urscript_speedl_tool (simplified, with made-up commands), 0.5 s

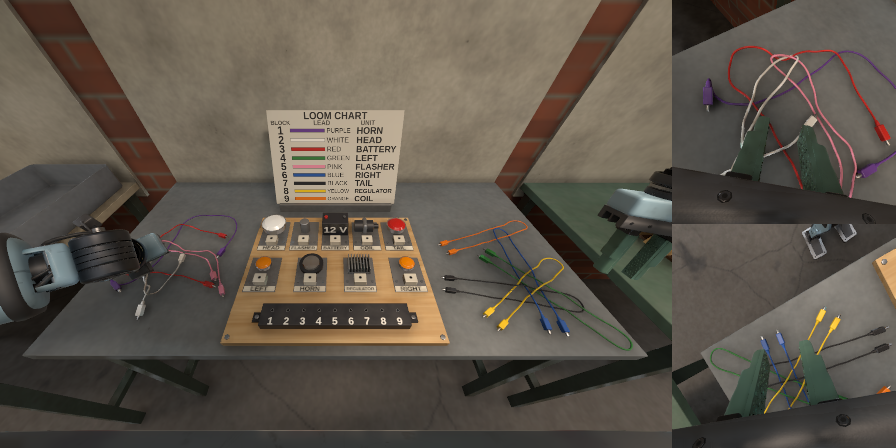R 466 310 213, -8 96 -28, -96 0 30, 30. L -459 436 330, -45 72 53, 76 0 65, 28. Base. Head 0 45. Camera 543, 0 70 71, 100 0 0

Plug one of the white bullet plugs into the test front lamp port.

right: speedl(in_tool([0.000, 0.000, 0.000, 0.00, 0.00, 0.00]), a=5)
right: rq_move(186)
left: speedl(in_tool([-0.048, 0.027, 0.062, -0.68, 0.31, 0.60]), a=5)
left: rq_move(189)
set_base([0.000, 0.000, 0.000])
set_head([0.00, 0.00])
